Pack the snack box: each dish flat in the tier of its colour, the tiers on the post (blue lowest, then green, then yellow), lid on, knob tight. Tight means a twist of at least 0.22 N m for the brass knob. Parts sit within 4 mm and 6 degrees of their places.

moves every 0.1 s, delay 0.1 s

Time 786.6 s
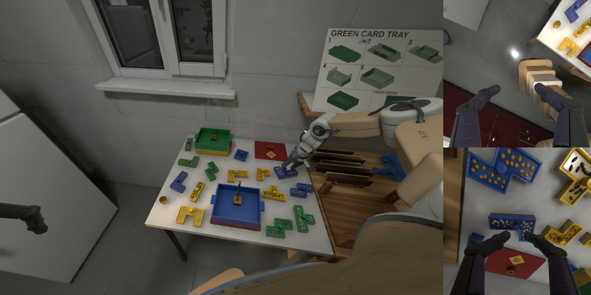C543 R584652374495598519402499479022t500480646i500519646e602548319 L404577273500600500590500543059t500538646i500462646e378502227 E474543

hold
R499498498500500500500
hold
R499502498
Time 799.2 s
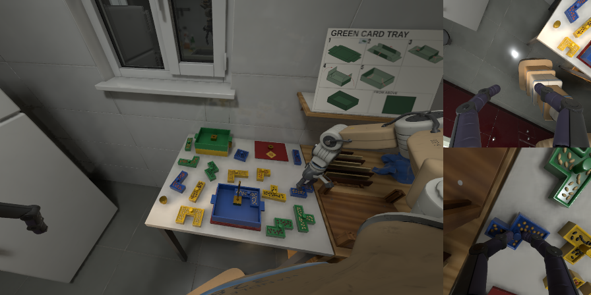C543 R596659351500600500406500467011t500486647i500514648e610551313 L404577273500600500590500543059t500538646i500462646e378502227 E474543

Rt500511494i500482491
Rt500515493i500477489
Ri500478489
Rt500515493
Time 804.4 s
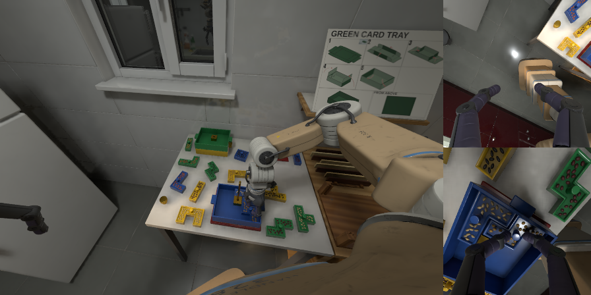C543 R530654323501600499537499407020t500481646i500518646e574555330 L404578273500600500590500543059t500538646i500462646e378502227 E474543

R508482505502500498500
R518480513502500495500
R528484520503501493500
R535491525504501491500
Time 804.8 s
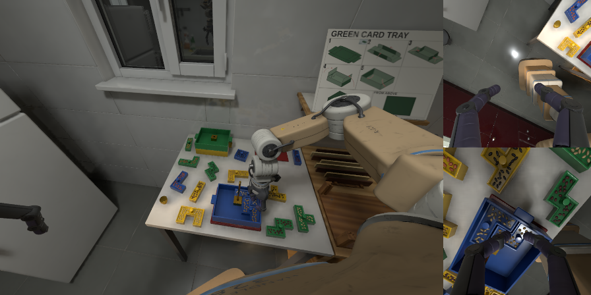C543 R535647328506600502537500407020t500481646i500518646e576551331 L404578273500600500590500543059t500538646i500462646e378502227 E474543

R539497528504502491500
R540501530504502491500e507494499
R539503529504502491500
R539505530504502492500
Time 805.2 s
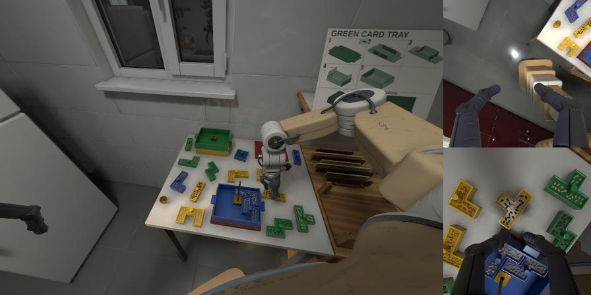C543 R551647340518598507534500406020t500481646i500518646e581547330 L404577273500600500590500543059t500538646i500462646e378502227 E474543

R539506529504502492500
R538506528504502492500
R538506528504503492500
R533505525504503493500
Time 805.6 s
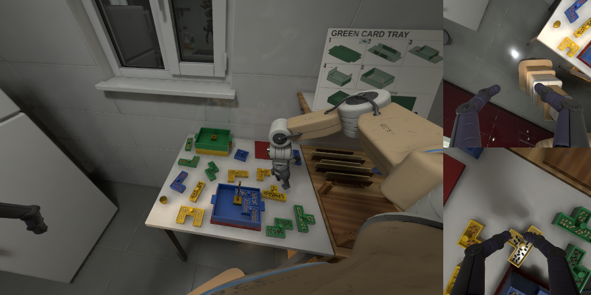C543 R569650353530595510531500405020t500481646i500518646e584548329 L404577273500600500590500543059t500538646i500462646e378502227 E474543

R527503520503504494500
R520501515501504494500
R511500508500503496500
R504499502
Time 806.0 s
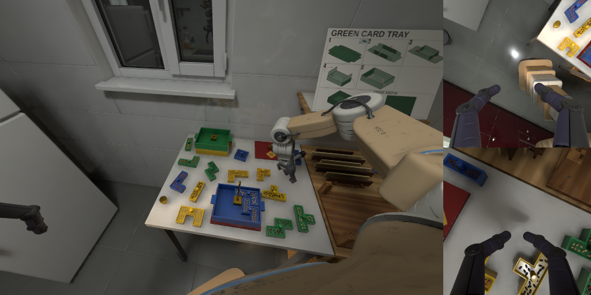C543 R580652362539592510525500403020t500481646i500518646e581550329 L404577273500600500590500543059t500538646i500462646e378502227 E474543

hold
hold
B501498504
B506494516
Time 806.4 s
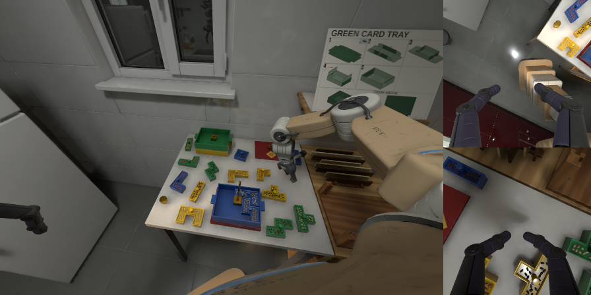C543 R580652362539591510525500403020t500481646i500518646e581551329 L404577273500600500590500543059t500538646i500462646e378502227 E474543

B512489532
B518484548
B522479559
B525477566
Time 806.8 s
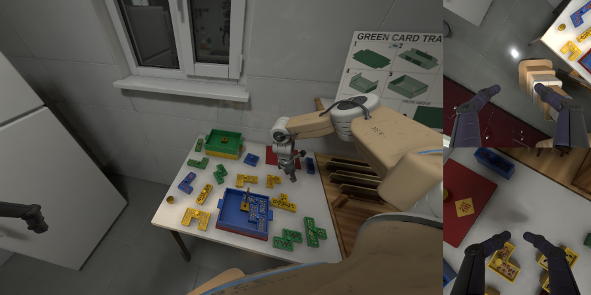C543 R580652362539591510525500403020t500481646i500518646e581551330 L404577274500600500590500543059t500538646i500462646e378502228 E474543

B526477568
B525478564
B521481556
B516485543
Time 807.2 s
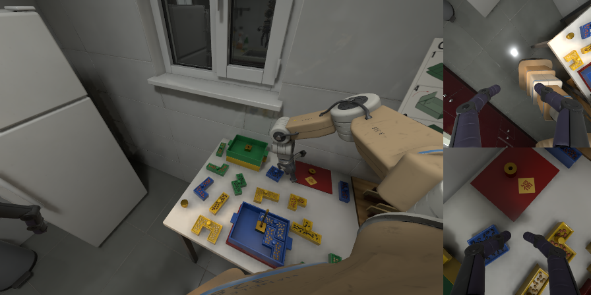C543 R580652362539591510525500403020t500481646i500518646e583551325 L404577273500600500590500543059t500538646i500462646e377502228 E474543

R500497497501500500500 B510490528
hold
hold
hold
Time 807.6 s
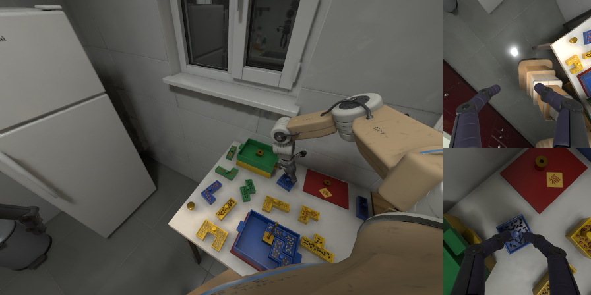C543 R580652361539591510525500403020t500481646i500518646e582550328 L404577273500600500590500543059t500538646i500462646e378502226 E474543

hold
hold
hold
hold
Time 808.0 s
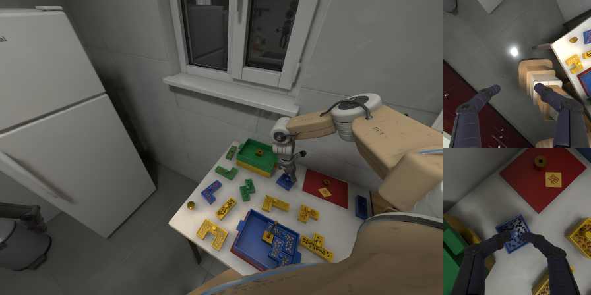C543 R580652362539591510525500403020t500481646i500518646e582550329 L404577273500600500590500543059t500538646i500462646e378502227 E474543

hold
R500506500
R500514502
R500516501
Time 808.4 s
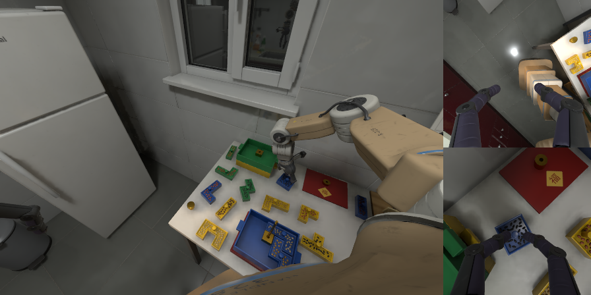C543 R580654362539591510525500403020t500481646i500518646e581551329 L404577273500600500590500543059t500538646i500462646e378502227 E474543

R500514500
R500508499
hold
hold
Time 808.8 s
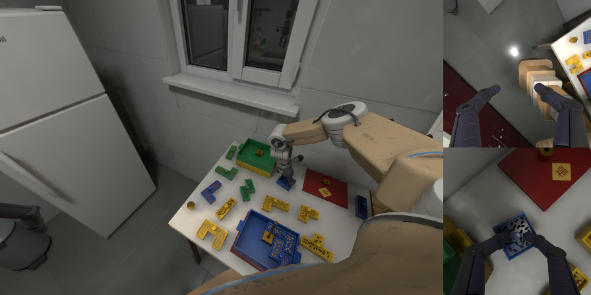C543 R580659363539591510525500403020t500481646i500518646e578556329 L404577273500600500590500543059t500538646i500462646e378502227 E474543

Rt500505500i500495500
hold
Rt500505500
Rt500505500i500495500
Rt500502499i500496499
Rt500507497i500488495
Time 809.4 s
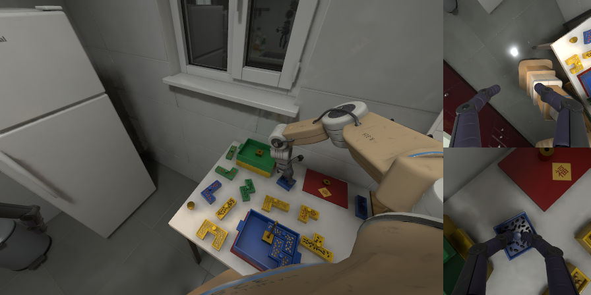C543 R580659363539591511525500403011t500486646i500514647e578556329 L404577273500600500590500543059t500538646i500462646e378502227 E474543

Rt500512494i500480491
Rt500515493i500478489
Rt500515493
hold
Ri500479490
hold
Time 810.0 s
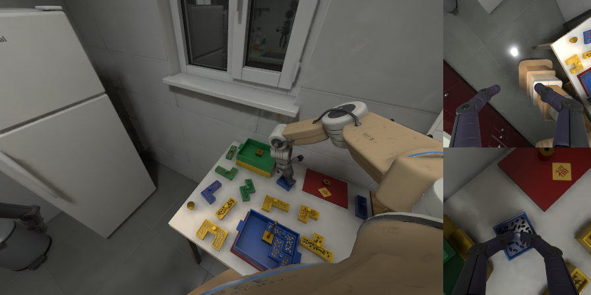C543 R580659363539591510525500403008t500487645i500512646e578556329 L404577273500600500590500543059t500538646i500462646e378502227 E474543

hold
R499489498
R498480496
R492470491
R485465483501501499500
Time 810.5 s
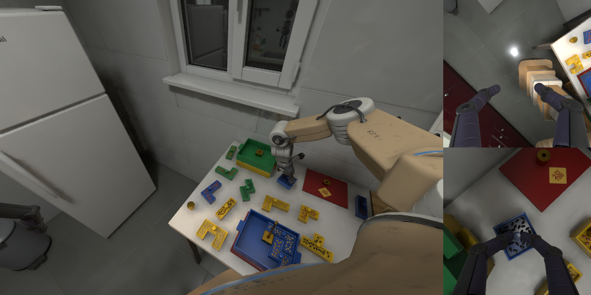C543 R580654362539591511525501403008t500487645i500512646e580553329 L404577273500600500590500543059t500538646i500462646e378502227 E474543

R476469473501502499500e494482504
R468477464501502499500e480482507
R464484460501501499500e467480509
R462487458500499498500e460484508
